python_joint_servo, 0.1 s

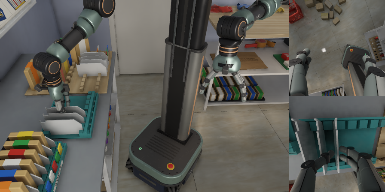R joints 28 -2 44 -6 -77 145, 516 -235 94, -9 -8 -99, -78 -61 12, 11, tips 0 -15 145, 12 14 146, -12 13 146. L joints -49 17 136 0 -79 116, 204 309 221, 16 16 -98, 21 -97 -12, 126, tips 0 75 145, 12 -74 147, -12 -74 147. Torso joints 935. Base. Camera 881 442 741, -62 -44 -65, -58 82 0
right.servo_j([0.483, -0.037, 0.771, -0.111, -1.345, 2.522])
right.gripper.move(0.011)
right.move_thumb(0.000, -0.015, 0.145)
right.move_index(0.012, 0.014, 0.146)
right.move_middle(-0.012, 0.013, 0.146)
left.servo_j([-0.854, 0.305, 2.380, 0.007, -1.385, 2.019])
left.gripper.move(0.126)
left.move_thumb(0.000, 0.075, 0.145)
left.move_index(0.012, -0.074, 0.147)
left.move_middle(-0.012, -0.074, 0.147)
torso.move(0.935)
base.move(0.000, 0.000, 0.000)

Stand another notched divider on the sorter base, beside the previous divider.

right.servo_j([0.477, -0.037, 0.779, -0.111, -1.349, 2.522])
right.move_index(0.012, 0.013, 0.146)
